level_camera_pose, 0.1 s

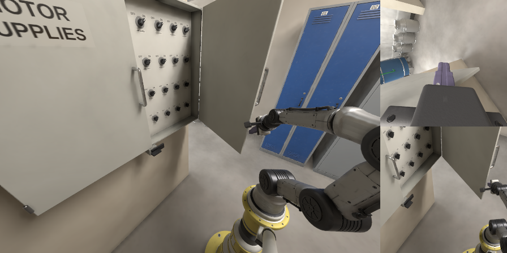R 330 369 573, 4 72 70, -3 70 -72, 0. Camera 1431, 0 51 86, 100 0 0
R582592393504572570497570428000

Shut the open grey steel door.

R580592393502571570498570429000
